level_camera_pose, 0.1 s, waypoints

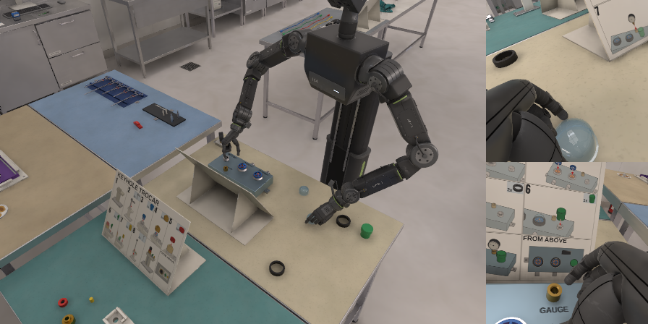R -73 1038 1284, 17 88 -43, -93 0 -37, 32, tips 13 8 104, 13 70 105, 5 37 62, -8 34 55, -18 33 50. L 273 1135 977, -28 90 34, 77 0 63, 40, tips 12 -3 105, 12 -75 105, 6 -37 62, -8 -34 55, -18 -33 50. Base. Camera 1154, -1 64 76, 100 2 0
R482760571517588457407500463032t500500500i500500500m500500500r500500500l500500500 L568784494472590534577500563040t500500500i500500500m500500500r500500500l500500500 B500500500

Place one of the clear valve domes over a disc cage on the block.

R482760571517588456407500464032i500501500l500500499 L568784494472590534577500563030t500493500i500508500r500500499 B500499500
